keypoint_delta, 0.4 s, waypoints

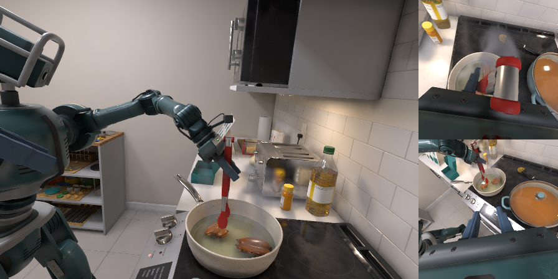R -211 100 259, 54 62 57, 72 -1 -69, 36. L 89 237 575, 68 71 -18, -23 -3 -97, 35. Base. Camera 470, 1 24 97, 100 -6 0

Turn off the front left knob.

R500500500 L500509494506503518499501510 B500500500
